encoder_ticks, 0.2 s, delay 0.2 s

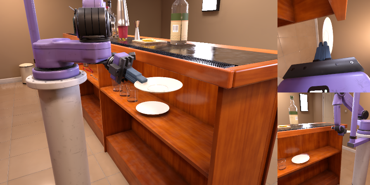R joints 47 -117 51 134 137 -66 94, 249 -59 939, 33 -88 -35, 11 -33 94, 3. Camera -70 -632 1126, 45 83 -32, 88 -48 -2
2587,721,2624,3576,3609,1296,3119,3

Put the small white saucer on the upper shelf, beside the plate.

2538,790,2828,3454,3438,1344,3208,0
